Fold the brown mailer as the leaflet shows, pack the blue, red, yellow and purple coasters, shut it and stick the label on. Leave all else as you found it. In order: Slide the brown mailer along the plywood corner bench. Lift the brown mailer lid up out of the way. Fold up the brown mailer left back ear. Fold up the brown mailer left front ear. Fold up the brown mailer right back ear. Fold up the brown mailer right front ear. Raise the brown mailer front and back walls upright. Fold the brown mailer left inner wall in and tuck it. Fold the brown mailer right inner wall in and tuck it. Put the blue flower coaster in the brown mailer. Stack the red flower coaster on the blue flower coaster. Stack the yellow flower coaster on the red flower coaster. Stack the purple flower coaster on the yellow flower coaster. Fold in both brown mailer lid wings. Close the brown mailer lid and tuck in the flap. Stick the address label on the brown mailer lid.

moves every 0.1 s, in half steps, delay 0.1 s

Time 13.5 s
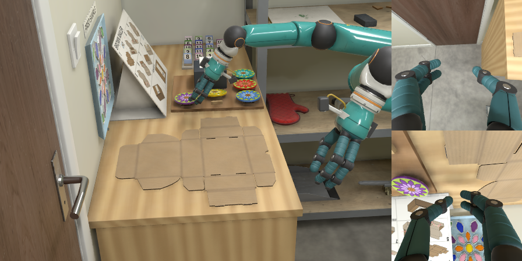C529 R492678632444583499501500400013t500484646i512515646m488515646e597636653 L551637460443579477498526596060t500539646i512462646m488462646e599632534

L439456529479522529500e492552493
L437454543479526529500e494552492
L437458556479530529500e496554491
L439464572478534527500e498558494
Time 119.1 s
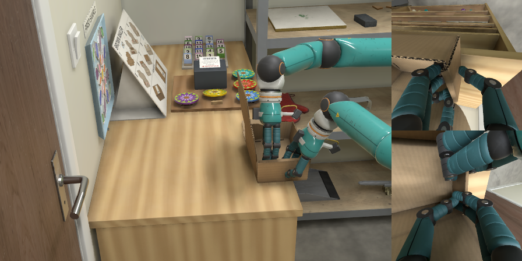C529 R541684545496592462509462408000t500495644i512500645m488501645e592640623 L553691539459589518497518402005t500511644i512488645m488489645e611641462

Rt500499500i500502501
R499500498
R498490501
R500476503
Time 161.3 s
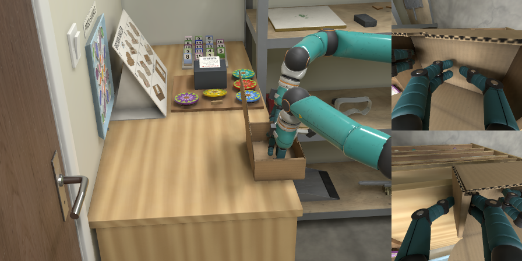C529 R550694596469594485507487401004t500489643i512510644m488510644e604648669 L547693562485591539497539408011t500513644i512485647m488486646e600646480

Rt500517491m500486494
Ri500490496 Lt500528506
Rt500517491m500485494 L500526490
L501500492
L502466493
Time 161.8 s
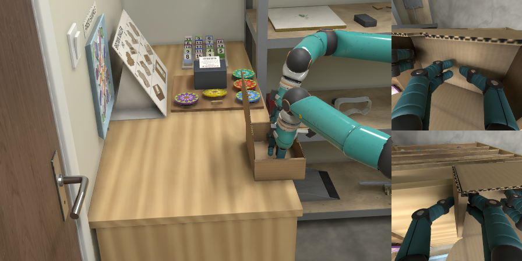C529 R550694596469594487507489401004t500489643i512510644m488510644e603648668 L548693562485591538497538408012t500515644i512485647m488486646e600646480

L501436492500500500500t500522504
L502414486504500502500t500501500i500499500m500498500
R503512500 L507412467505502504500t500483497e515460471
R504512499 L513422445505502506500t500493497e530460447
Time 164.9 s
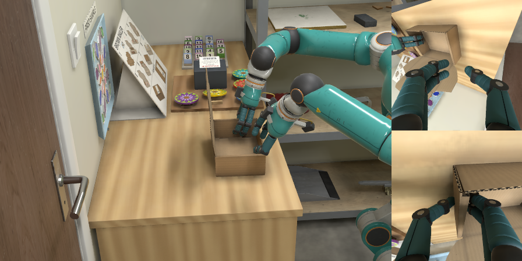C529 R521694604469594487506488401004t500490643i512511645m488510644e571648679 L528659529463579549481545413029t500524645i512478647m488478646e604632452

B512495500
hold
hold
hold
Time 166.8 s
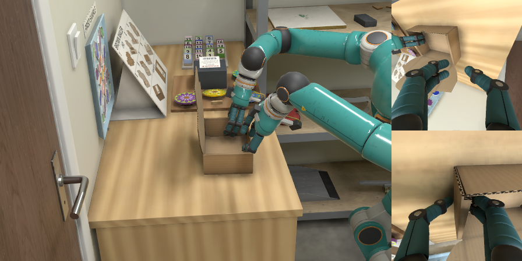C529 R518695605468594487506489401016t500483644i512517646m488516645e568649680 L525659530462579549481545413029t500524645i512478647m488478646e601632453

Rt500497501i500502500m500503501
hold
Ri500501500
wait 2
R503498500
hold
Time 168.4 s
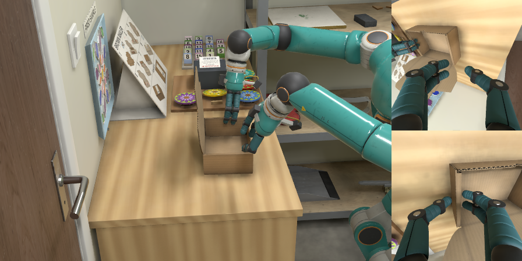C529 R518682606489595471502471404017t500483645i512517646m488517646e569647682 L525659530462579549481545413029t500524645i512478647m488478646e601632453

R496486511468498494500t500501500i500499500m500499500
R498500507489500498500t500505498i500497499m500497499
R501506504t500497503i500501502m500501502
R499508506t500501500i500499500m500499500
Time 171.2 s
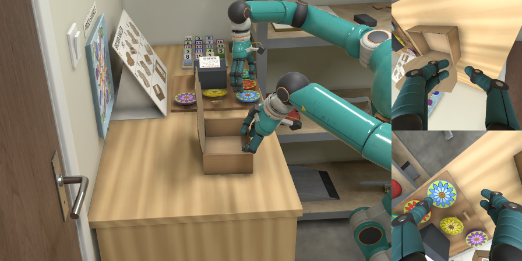C529 R536675657509599494446500416096t500443646i512556647m488556647e592632705 L525659530462579549481545413029t500524645i512478647m488478646e601632453

R506504521502504499500
hold
hold
R502538503
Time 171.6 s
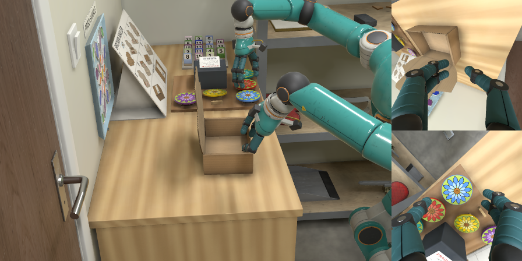C529 R537676663509599494443500418098t500442646i512557647m488556647e594632706 L525659529462579549481545413029t500524645i512478647m488478646e601632453

R506572505
R506576505
R502556503
R500532500
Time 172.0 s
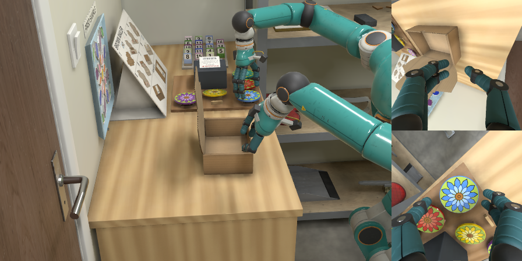C529 R539689664509599494443501418098t500442646i512557646m488556647e596636708 L525659530462579549481545413029t500524645i512478647m488478646e601632453

hold
hold
Rt500506499i500495500m500497499
Rt500513499i500488500m500489499
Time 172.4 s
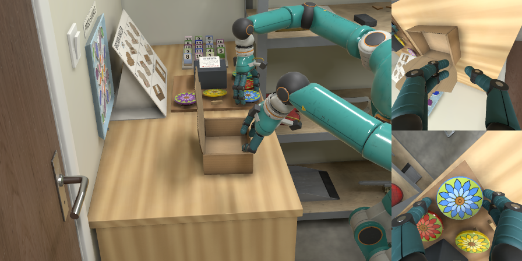C529 R539692664509599494443500418096t500443646i512556646m488556647e596637708 L525659530462579549481545413029t500524645i512478647m488478646e601632453

Rt500512500i500488500m500489500
Rt500508500i500501500m500487500
Rt500496500i500498500m500498500
Rt500503500i500493500m500495500
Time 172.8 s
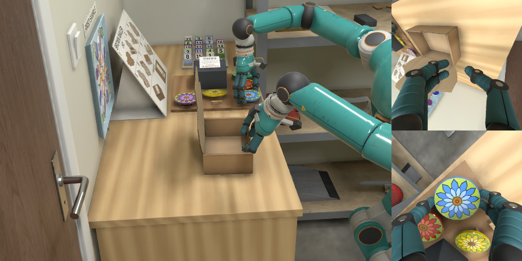C529 R539692664509599494443500418082t500450645i512551647m488548646e596637708 L525659530462579549481545413029t500524645i512478647m488478646e601632453

Rt500510500i500487500m500490500
Rt500514500i500488500m500490500
R500498500t500518499i500486499m500487499
R500488500e502488499
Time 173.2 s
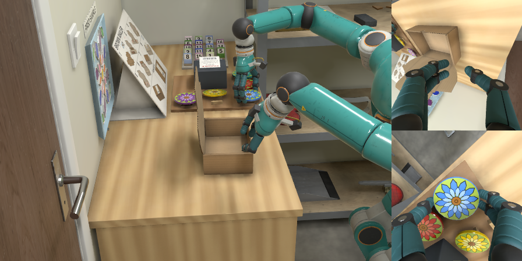C529 R539692664509599494443500418079t500450646i512547647m488546646e596637708 L525659530462579549481545413029t500524645i512478647m488478646e601632453

R500476500i500486499m500487499
R500456500
R500446500
R500464500
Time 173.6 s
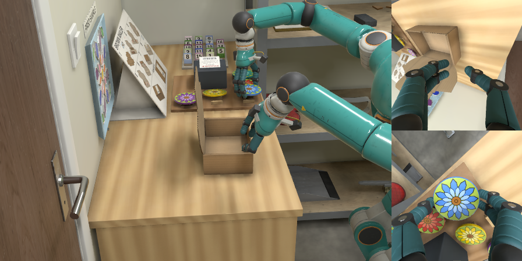C529 R539683664509599494443500418078t500450645i512546646m488545646e596633708 L525659530462579549481545413029t500524645i512478647m488478646e601632453

R500488500
hold
hold
R495474476500496500500
R488454448500492500500
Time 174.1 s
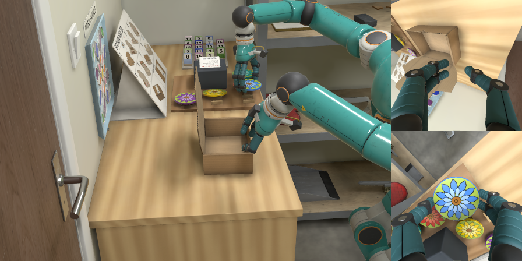C529 R538681663509599494443500418078t500450645i512546646m488545646e594633706 L525659530462579549481545413029t500524645i512478647m488478646e601632453

R479460423500488500500
R474478407500484500500
R471488396500482500500e429504433
R472490393500482500500e434496427
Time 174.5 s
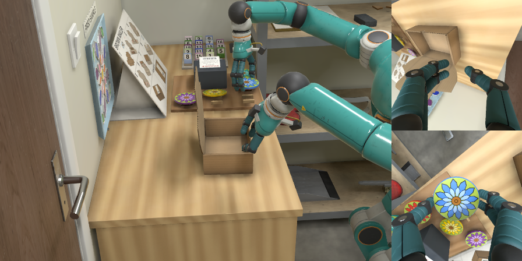C529 R534674648509599495451500413078t500450645i512546646m488545646e584634698 L525659530462579549481545413029t500524645i512478647m488478646e601632453

R470494395500484500500e437498420
R469496393500484500500e444486417 Le500502500
R467498394498484501500e451484412
R467498394498486501500e457492407
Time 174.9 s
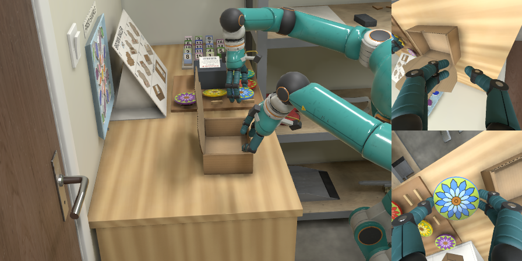C529 R527673625511599497463501407078t500450645i512546646m488545646e569632681 L525659530462579549481545413029t500524645i512478647m488478646e601632453

R467500394498486501500e462498403
R468500396501486502500e468498396
R471504396501488502500e476496393
R475516398498490501500e482502398
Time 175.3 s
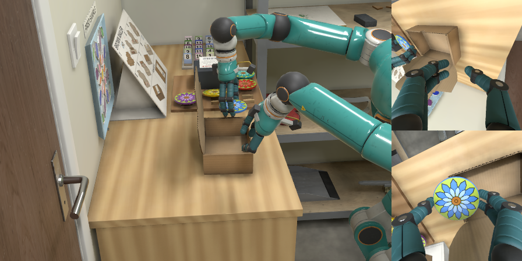C529 R519673599511599498474501403078t500450645i512546646m488545646e559631652 L525659530462579549481545413029t500524645i512478647m488478646e601632453

R482534411
R489554430498498501500
R494570456
R497576477
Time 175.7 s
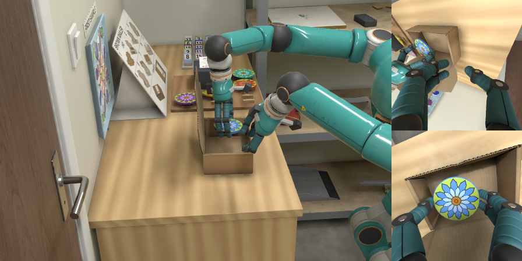C529 R515682581511599498478500402078t500450645i512546646m488545646e557636638 L525659530462579549481545413029t500524645i512478647m488478646e601632453

R500566493
R499548498t500513500i500489500m500491500
R498526501t500504500i500496500m500497500
Rt500499500i500501500m500501500
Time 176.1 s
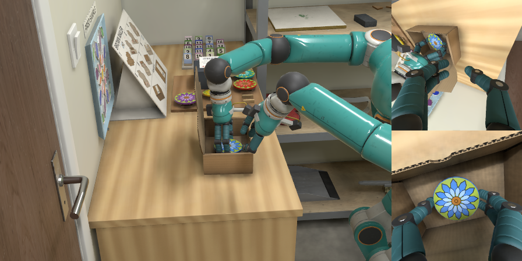C529 R515695579510599498478500403079t500450646i512546646m488545646e557642638 L525659530462579549481545413029t500524645i512478647m488478646e601632453

R501502502t500498500i500502500m500502500
Rt500497500i500504500m500504500
Rt500497500i500505500m500505500
Rt500493500i500509500m500512500
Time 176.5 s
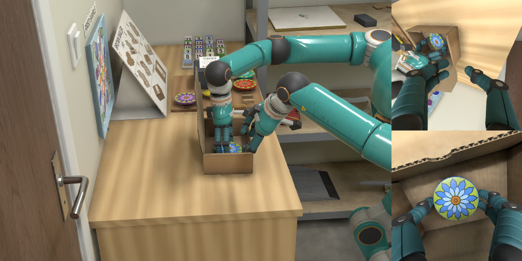C529 R515695579510599497478499403084t500447645i512549647m488547646e557642638 L525659530462579549481545413029t500524645i512478647m488478646e601632453

Rt500495500i500507500m500513500
Rt500497500m500512500
Rm500508500
Rt500501500
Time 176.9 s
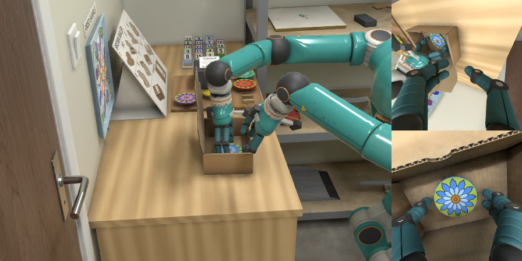C529 R515695579510599497478500403099t500442646i512556647m488560646e557642638 L525659530462579549481545413029t500524645i512478647m488478646e601632453

Rm500501500
Rm500499500
Rt500501500i500499500m500501500
Rt500505501i500497501m500497501
Rt500509501i500494501m500494502
Rt500510501i500493501m500492502
R500496500i500494500m500493501
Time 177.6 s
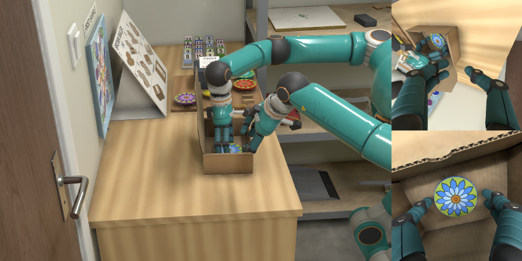C529 R515695579510599497478500403092t500447646i512553647m488560647e557642638 L525659530462579549481545413029t500524645i512478647m488478646e601632453

R500464500i500497500
R500428503t500502500e502454493
R502410516500498500500t500498500i500502500m500500499
R504416535t500493499i500505499m500502499
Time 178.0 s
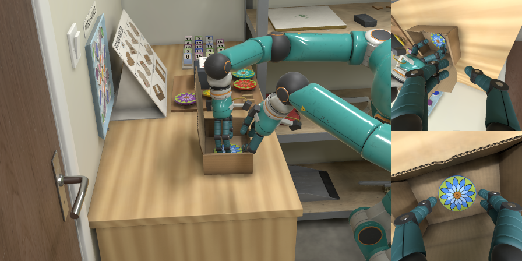C529 R515684580510599497478500402082t500453647i512549647m488554648e558634638 L525659530462579549481545413029t500524645i512478647m488478646e601631453

R506438561500490500500t500490499i500508499m500503499
R510458583500480500500
R517478598502470499500e513480590 Le501500502
R522492604502462499500e521476594
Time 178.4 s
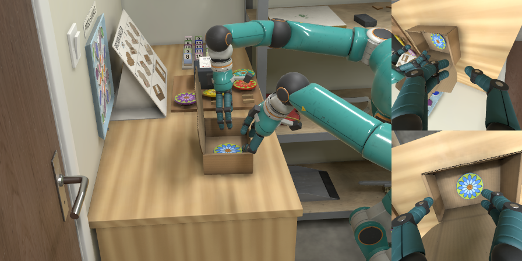C529 R517672594510599498489499401096t500443646i512556647m488556647e560629653 L525659530462579549481545413029t500524645i512478647m488478646e601632453

R523498606500458500500e526492596
R523498606500458500500t500499500e529502591 Le497506500
R523504606502460499500e534502585
R523504606502462499500
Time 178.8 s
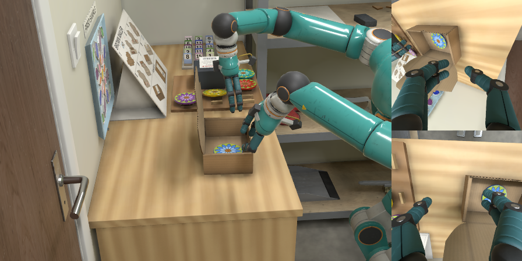C529 R523672618510599502520500402097t500442646i512557646m488557647e567628674 L525659530462579549481545413029t500524645i512478647m488478646e601633453

R520502605502470499500
R521504607502478499500
R520506605500482500500
R520508605500486500500e555500566
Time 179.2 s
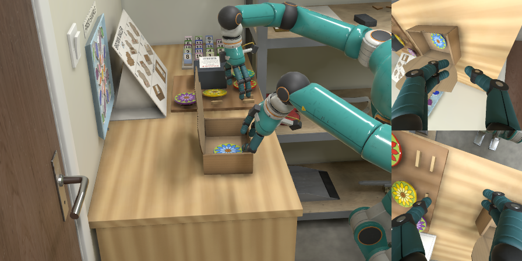C529 R527672639510599504539500408098t500442646i512557646m488557647e574629687 L525659530462578549481545413029t500524645i512478647m488478646e600633453

R520508605502488499500e558494559
R520508605502486499500
R518508607500486500500
R520508605500488500500
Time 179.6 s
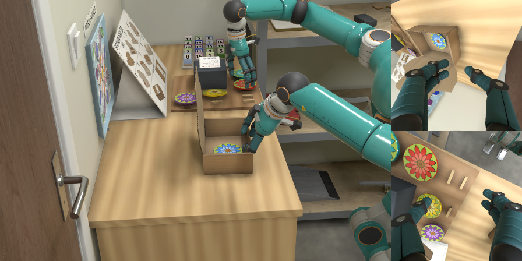C529 R532674665509599505550500413098t500442646i512557646m488557647e591629703 L525659530462579549481545413029t500524645i512478647m488478646e601632453

R520508605500488500500
R518508599501488502500
R512504562503492500500
hold
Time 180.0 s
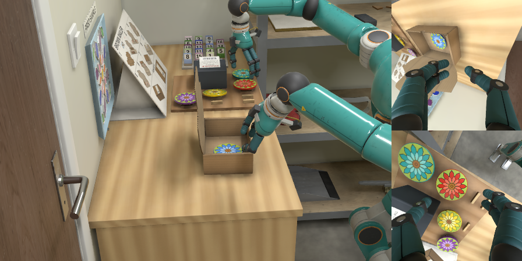C529 R537676687508600506557500418098t500442646i512557646m488557647e601629710 L525659530462579549481545413029t500524645i512478647m488478646e601632453

hold
R499500498
R500506500
R500538500
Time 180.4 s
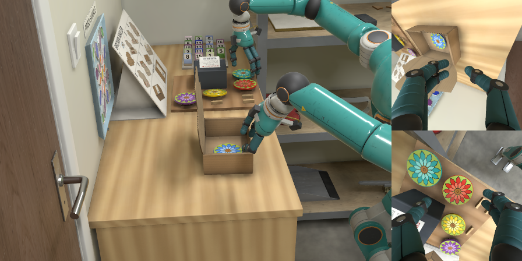C529 R537676688508599506558500418098t500442646i512557646m488557647e601629710 L525659530462579549481545413029t500524645i512478647m488478646e601632453

R501570502
R501572502
R501556502
R500530500e503496500
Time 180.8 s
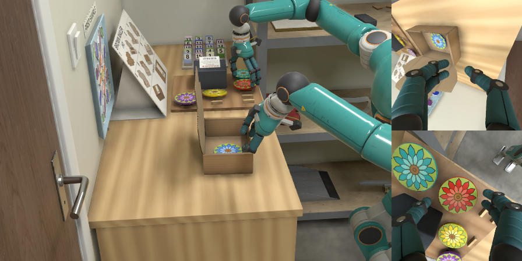C529 R537689688509599507558500418098t500442646i512557646m488557647e602632711 L525659530462579549481545413029t500524645i512478647m488478646e601632453

Re503496500
hold
Rt500505500i500495500m500497500
R500500500t500512500i500488500m500489500
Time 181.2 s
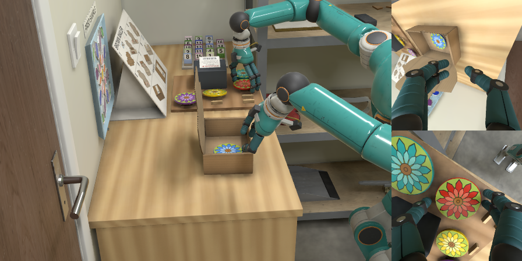C529 R537692688508599507558500418098t500442646i512557646m488557647e602631711 L525659530462579549481545413029t500524645i512478647m488478646e601632453

Rt500512500i500488500m500489500
Ri500488500m500489500
Rt500494500i500499500m500501500
Rt500501500i500496500m500497500
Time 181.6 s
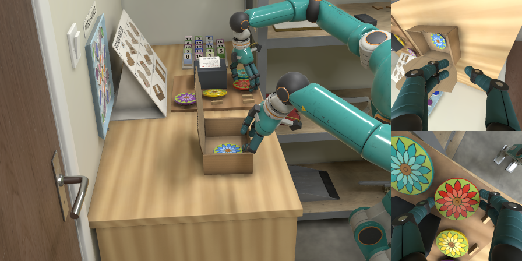C529 R537692688508599507558500418081t500450646i512547646m488548647e602631711 L525659530462579549481545413029t500524645i512478647m488478646e601632453

Rt500509500i500492500m500493500
Rt500515500i500488500m500488500
R500498500t500513500
R500488500t500517499i500484499m500486499
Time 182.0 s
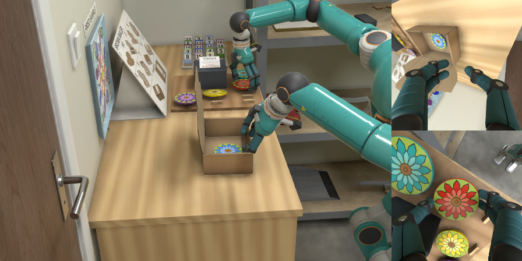C529 R537692688509599507558500418079t500450646i512545647m488546647e602631711 L525659530462579549481545413029t500524645i512478647m488478646e601632453

R500474500m500486499
R500456500
R500446500
R500464500
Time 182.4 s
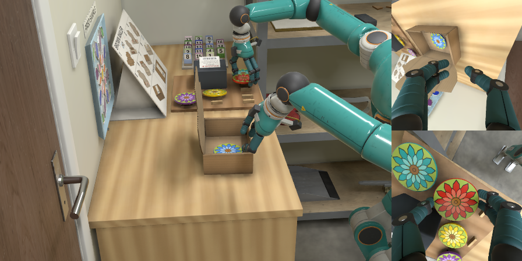C529 R537683688508599506558500418078t500450646i512545647m488545647e602630710 L525659530462579549481545413029t500524645i512478647m488478646e601632453

R500488500
hold
hold
R497476472500504500500
R491456442500506500500
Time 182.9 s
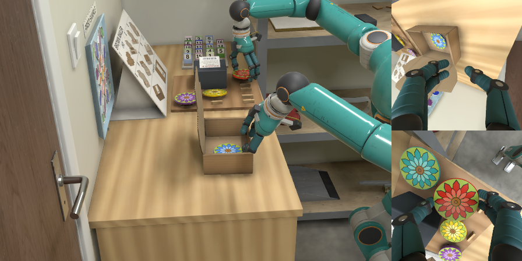C529 R537681688509599506557500418078t500450646i512545647m488545647e601629710 L525659530462579549481545413029t500524645i512478647m488478646e601632453

R483462412500508500500e453496471
R478482396500512500500e438496459
R477492387500512500500e436498453
R478494386499512498500
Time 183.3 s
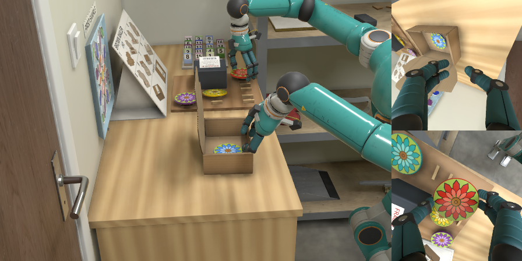C529 R533674667509599506551501414078t500450646i512545647m488545647e588629701 L525659530462579549481545413029t500524645i512478647m488478646e601632453

R478492386499512498500
R477494384500512500500
R477494384498514501500
R477496384498514501500e446496423
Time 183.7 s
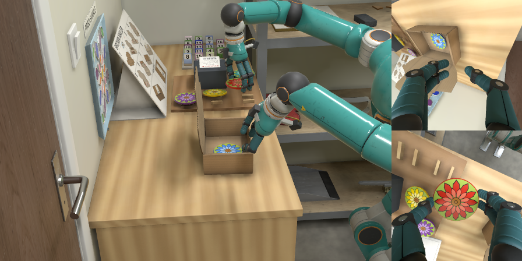C529 R528673642510599505543500410078t500450646i512545647m488545647e574630687 L525659530462579549481545413029t500524645i512478647m488478646e600632453

R476498383498514501500e449488413
R476498383500514500500e458478409
R476498385500516500500e463484405
R476500385498516501500e466494400
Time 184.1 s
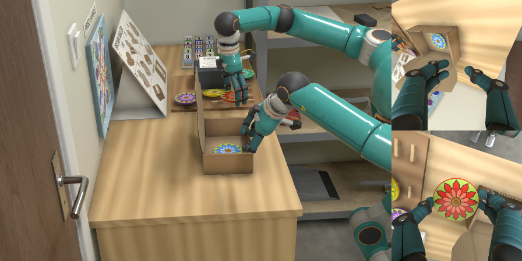C529 R522673616510599504532501405078t500450646i512545647m488545647e564626666 L525659530462579549481545413029t500524645i512478647m488478646e601632453

R476502385498514501500e473500395
R478508389500514500500e482504393
R481524396498510501500e489510403
R488546411498506501500e494520419
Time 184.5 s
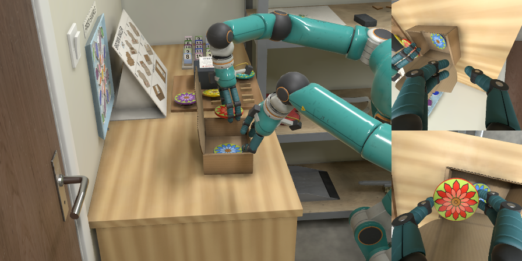C529 R517673594511599503523500403078t500450646i512545647m488545647e559627648 L525659530462579549481545413029t500524645i512478647m488478646e601632453

R492564440
R496574465
R499572486
R499554496t500513499i500489499m500490499
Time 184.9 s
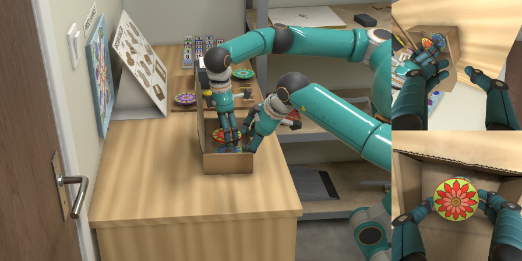C529 R515689579511599502520500402078t500450646i512545647m488545647e558635635 L525659530462579549481545413029t500524645i512478647m488478646e601632453

R500528500t500504500i500496500m500497500
R500510500t500499500i500501500m500501500
Rt500498500i500502500m500502500
Rt500497500i500503500m500503500
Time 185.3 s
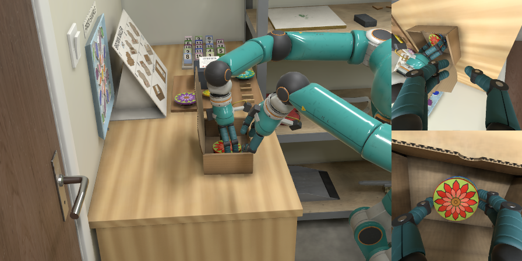C529 R515694579510599502520500402080t500448645i512546647m488546647e557637635 L525659530462579549481545413029t500524645i512478647m488478646e601632453

Rt500496500i500504500m500504500
Rt500493500i500510500m500510500
Rt500496500m500508500
R500498500500502500500i500506500
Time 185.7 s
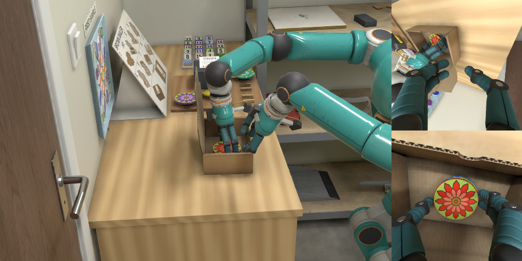C529 R515694579510599502520500402093t500442646i512553647m488553647e557638635 L525659530462579549481545413029t500524645i512478647m488478646e601632453

hold
hold
hold
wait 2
R501462502
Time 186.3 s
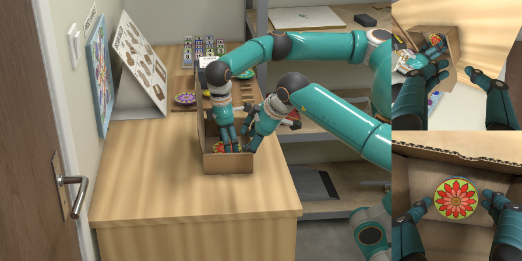C529 R515694579510599502519500402097t500442646i512556647m488556647e557637635 L525659530462579549481545413029t500524645i512478647m488478646e601632453

R502424506i500501500
R501410522e507450512 Le498500501
R502420542500504500500e506456531
R505440569500516500500e507468565
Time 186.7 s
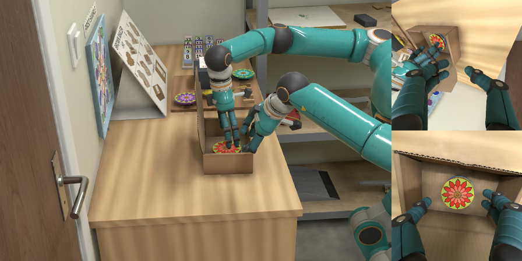C529 R515679582510599502519500402097t500442646i512557647m488556647e558628639 L525659530462579549481545413029t500524645i512478647m488478646e601633453

R506462591500528497500e511478587
R507480605500540497500
R510492608499550498500
R511494610499556498500
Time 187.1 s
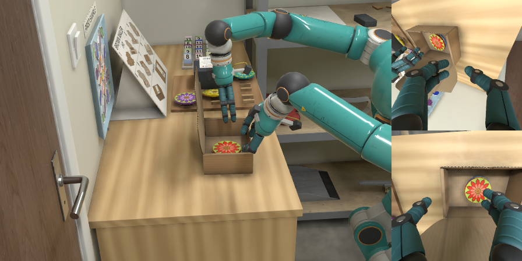C529 R517671603511599499494499400097t500442646i512557647m488556647e562626660 L525659530462579549481545413029t500524645i512478647m488478646e601633453

R509496611498558497500
R506496604498560497500e537496585
R501498594500562497500e539492571
R494498585500566497500e536494558
